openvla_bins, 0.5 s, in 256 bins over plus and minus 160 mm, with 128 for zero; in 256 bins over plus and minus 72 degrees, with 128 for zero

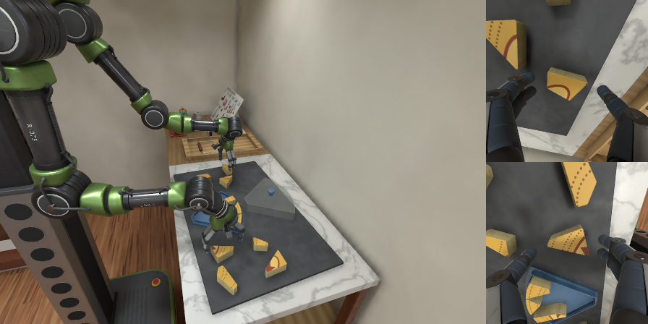R -64 272 794, -4 87 50, -94 14 -32, 93, tips 0 -56 146, 12 55 147, -12 54 147. L -90 3 1258, -5 87 50, -57 -43 70, 94, tips 0 56 146, 12 -56 147, -12 -55 146. Base. Camera 1585, 4 -87 -50

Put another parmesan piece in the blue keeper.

127 143 136 128 128 128 154 128 131 128 128 125 128 128 125 128 128 128 128 128 128 128 192 128 128 128 128 128 128 128 128 128 128 128 128
